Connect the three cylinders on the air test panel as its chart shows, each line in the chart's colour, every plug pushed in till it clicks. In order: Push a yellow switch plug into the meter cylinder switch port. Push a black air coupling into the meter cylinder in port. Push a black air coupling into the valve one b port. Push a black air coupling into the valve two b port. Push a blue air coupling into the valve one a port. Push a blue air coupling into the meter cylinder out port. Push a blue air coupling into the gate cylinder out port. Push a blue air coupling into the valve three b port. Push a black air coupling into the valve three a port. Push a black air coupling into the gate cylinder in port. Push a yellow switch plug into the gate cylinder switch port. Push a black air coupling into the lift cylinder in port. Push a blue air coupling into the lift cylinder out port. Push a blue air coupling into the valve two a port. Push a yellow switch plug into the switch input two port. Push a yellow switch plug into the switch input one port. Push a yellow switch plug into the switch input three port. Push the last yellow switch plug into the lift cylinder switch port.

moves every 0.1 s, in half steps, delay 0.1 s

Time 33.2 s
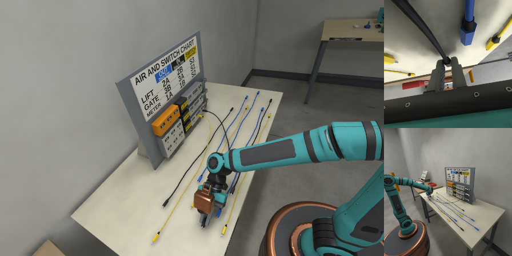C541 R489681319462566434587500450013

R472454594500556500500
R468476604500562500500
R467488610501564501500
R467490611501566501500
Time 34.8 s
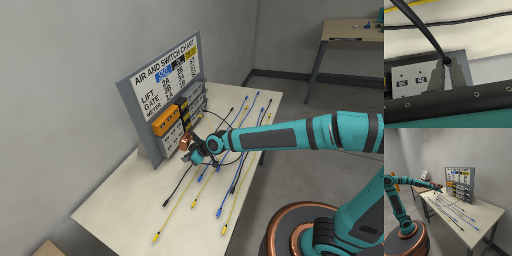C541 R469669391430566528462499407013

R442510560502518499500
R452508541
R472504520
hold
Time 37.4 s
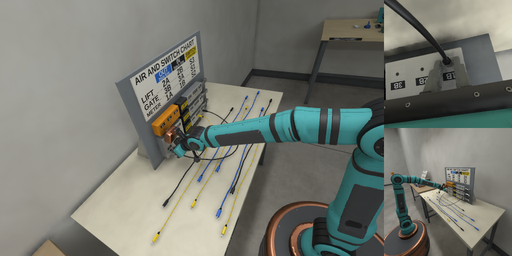C541 R454671406435566538450500413021

R517482490
R534466478501498502500
R550446458501490502500
R554442442500480500500
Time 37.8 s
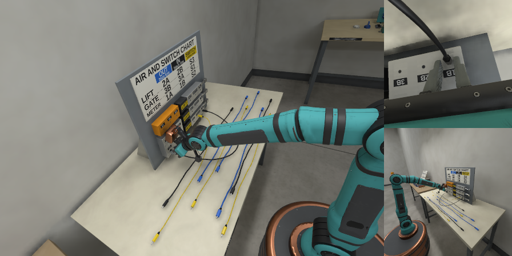C541 R456668404435566538450500413021

R535460440500468500500
R511486445497462499500
R491504449497456499500
R484510444498450501500
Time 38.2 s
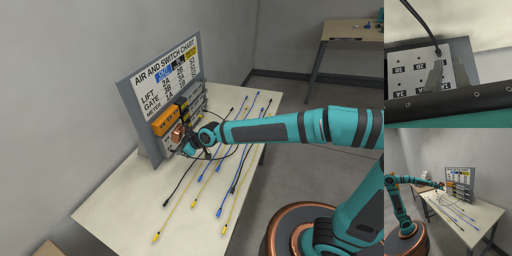C541 R463661394429566526466500406021

R482510438500444500500
R483512434500440502500
R481512434500440502500
R483514434498440502500
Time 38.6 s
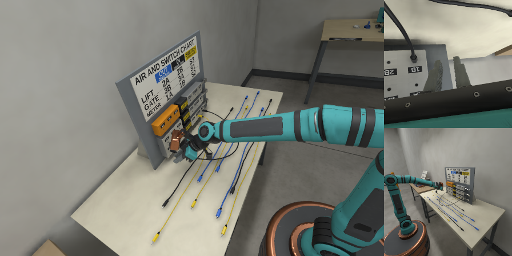C541 R460663383425566501499501400021

R483514434498440500500
R487514437498438500500
R487514436498438499500
R489516435498440499500
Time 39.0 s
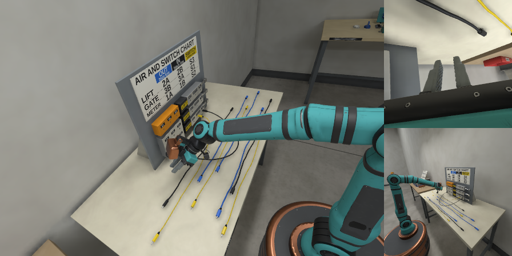C541 R457666371429565473536501407021

R490516436498440499500
R492516438498442499500
R492514445498444499500
R494512454499454499500
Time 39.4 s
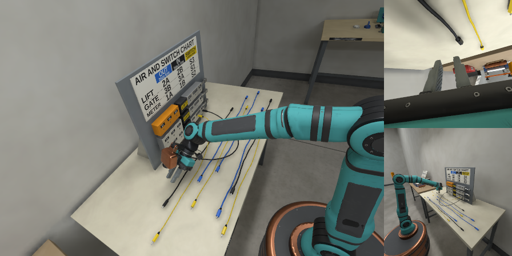C541 R455669359444566449568501427021

R496508466499466499500
hold
R500500493500492500500
R502498499
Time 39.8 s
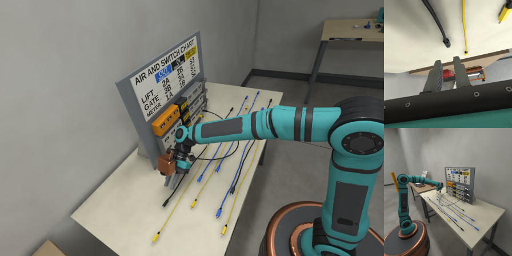C541 R454671353458566437583500444021

hold
hold
R493512486500498500500
R483524470
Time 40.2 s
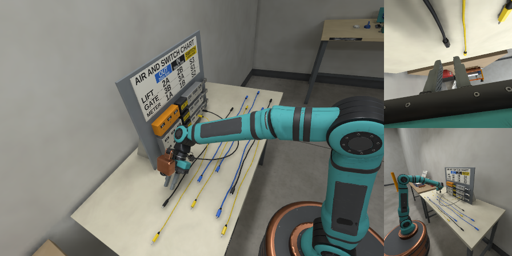C541 R454671353459566437584500445021

R474536460500496500500
R472540456500494500500
R479538466
R488532477
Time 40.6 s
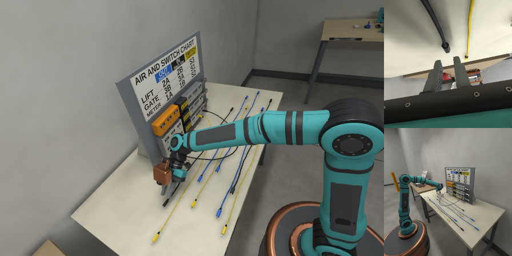C541 R449678346461566436585500448021

R496526489
R499522494
R501520497
R501518497
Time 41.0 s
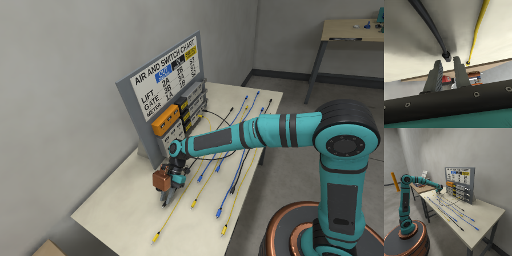C541 R448683343461566435586500448021

hold
hold
R502498499
R502498499500500500478
hold
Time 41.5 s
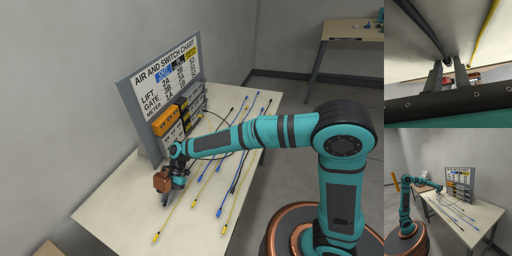C541 R448685343461566435586500448021

hold
hold
R502494499
R501472502500502500500
R505446509500506500500
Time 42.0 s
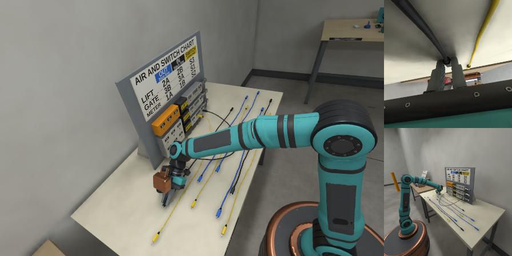C541 R448685343461566435586500448013

R514428531500522500500
R523428556500540500500
R531446578501554502500
R535466587501562502500
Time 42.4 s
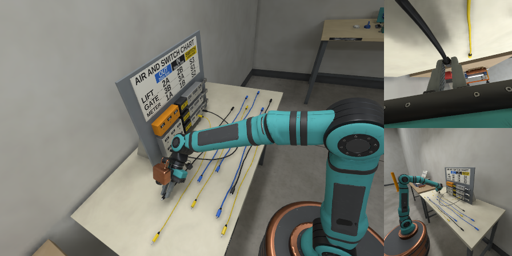C541 R449675348453566440578499438013

R537478592501564501500
R538480594500566500500
R538480595500566500500
R541482596503566499500
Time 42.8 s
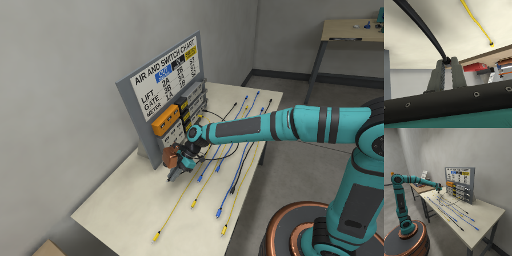C541 R456669365434565463549499413013

R543484594503566499500
R544484595502566499500
R545486594502566500500
R546488596502566500500
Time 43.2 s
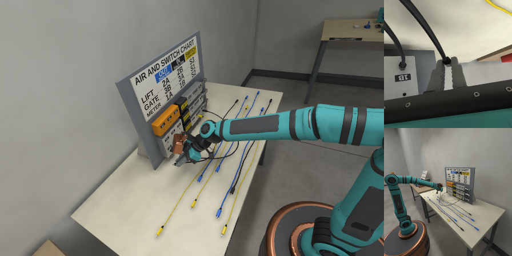C541 R463666383425565493509499400013

R545494591502562500500
R543500588502560498500
R524512583502552500500
R498524580502544499500
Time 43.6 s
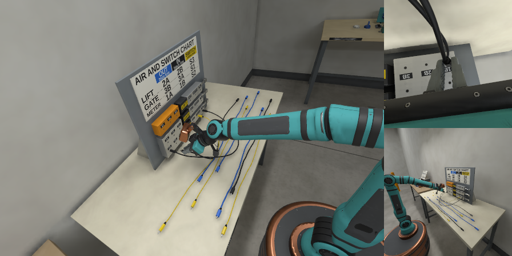C541 R471665400428566522470499405013

R470530569502528499500
R452524552502514499500
R458514532
hold
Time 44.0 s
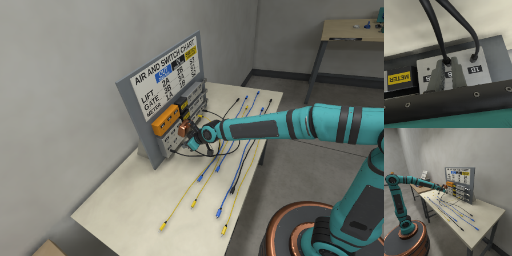C541 R468670413434566537451499413013

hold
hold
hold
hold
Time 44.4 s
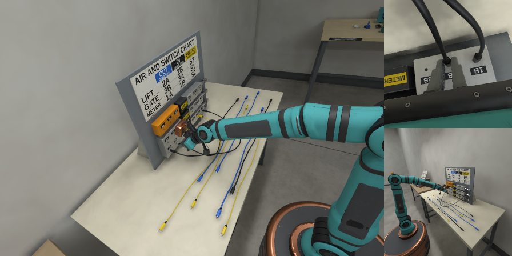C541 R465671415434566537450500413013

R498498501
R495498503
R491498505
R491498505
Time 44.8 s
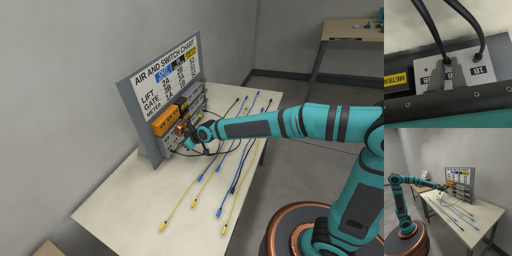C541 R465671415435566537450500413013

R491496505
R491496505
R491496505
R490498506
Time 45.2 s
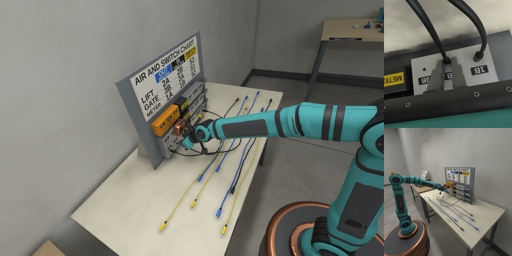C541 R463671416435566537450500413013

R488498507
R486498508
R486498508
hold
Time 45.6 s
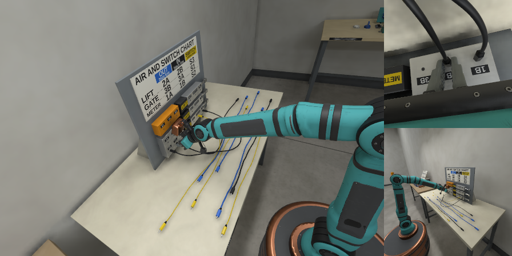C541 R461671417435566537450500413013

hold
R497498502
R500498500502500503515
R502498499502500503508
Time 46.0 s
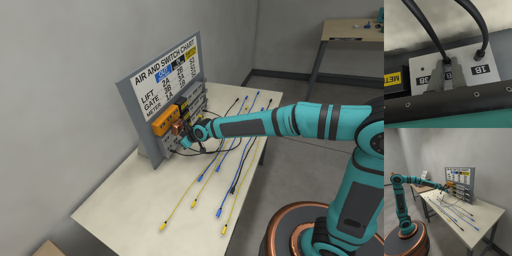C541 R461671417435566537450500413013

hold
hold
R505492497
R519480489
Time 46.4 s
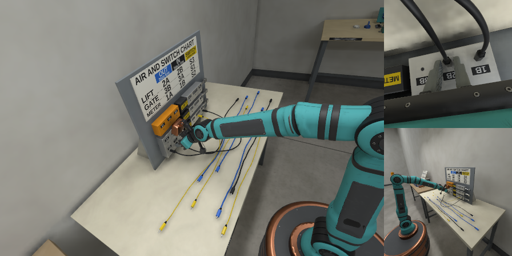C541 R461671418434565537450500413021

R535464477500498500500
R558446460500490500500
R567444448502478499500
R558462448499466498500
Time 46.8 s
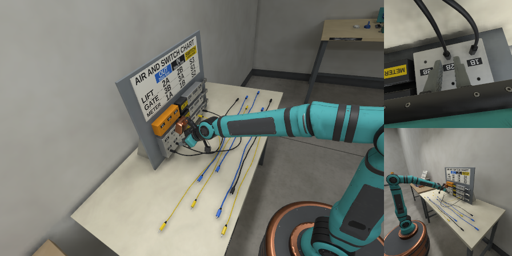C541 R468664413433565535454500411021

R539486456499458498500
R521506463500450500500
R519512462500444500500
R520510458498440500500
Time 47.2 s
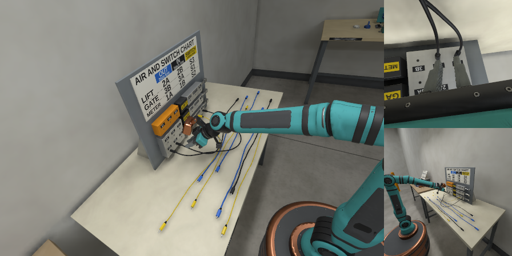C541 R475662405426566516480501402021

R523512456498438500500
R525512456498438502500
R526514457500438500500
R528514457500438500500
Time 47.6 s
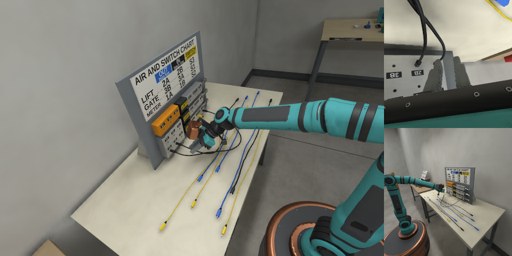C541 R479664397425565487518500402021

R529516457498436500500
R531516458498436499500
R531516457498438499500
R532514458499438497500
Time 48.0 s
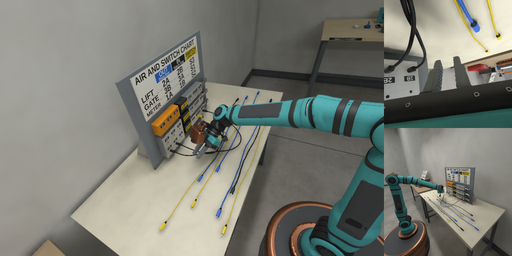C541 R485667389436565459555501416021

R531514461500438497500
R531514466499444499500
R525512471499454499500
R520508480499468498500
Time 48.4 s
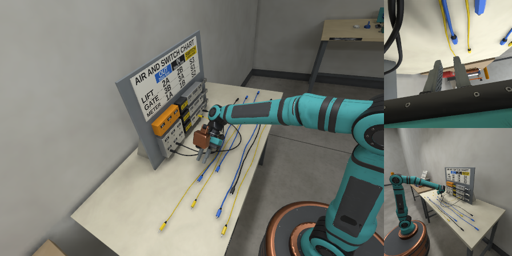C541 R490670382455565439581501442021

R511504488
hold
R501498497499498498500
hold
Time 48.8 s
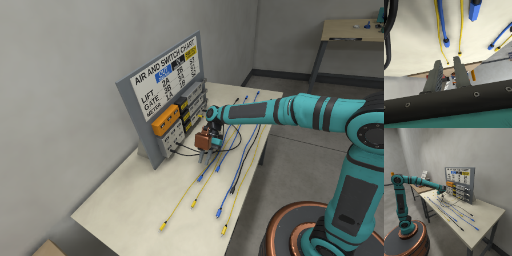C541 R492671380462565434587500450021

hold
R488502475500504500478
R474506450500508500500
R458516423501512502500
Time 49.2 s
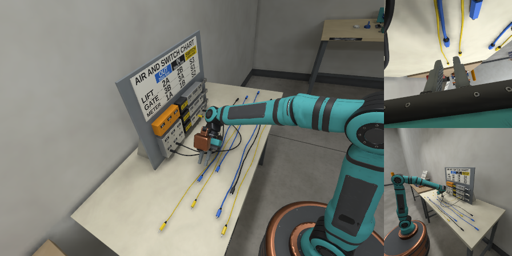C541 R490671378462565434586500450009

R452528415501512502500
R458540428500510500500
R471548452
R486544476500502500500
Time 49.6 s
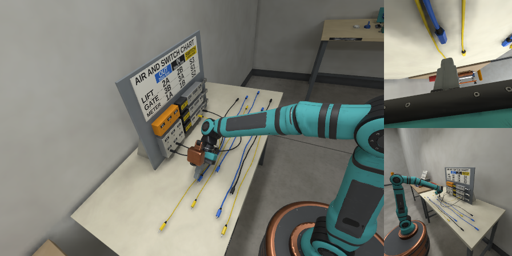C541 R482677364458565437583500444000

R494534487
R498526494
R499522496
R501514497
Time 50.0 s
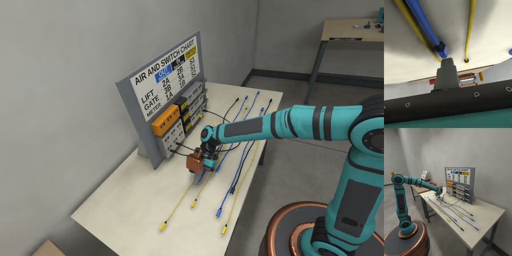C541 R481684362458565437583500444000

R502506499500500500526
R502500499
R500498500
hold
